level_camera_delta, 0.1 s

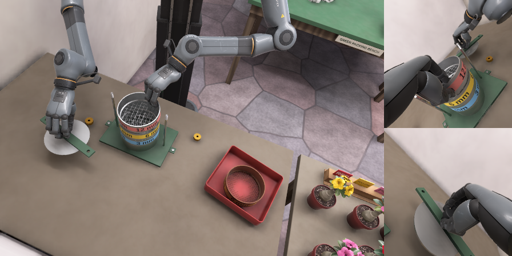R -307 736 460, -4 94 -33, -7 -33 -94, 20, tips 17 30 123, 25 65 125, 6 70 124, -14 61 121. L -44 674 575, -17 97 -17, 65 24 72, 0, tips 17 -34 123, 24 -49 124, 6 -48 123, -13 -52 120. Base. Camera 1639, 12 82 57, 99 -14 0

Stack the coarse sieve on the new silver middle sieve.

R501498500500500500485t505534485i498475490m500485494r500500500 L499502498498500502500t506462480i498522488m500507496r500504499 B500500500
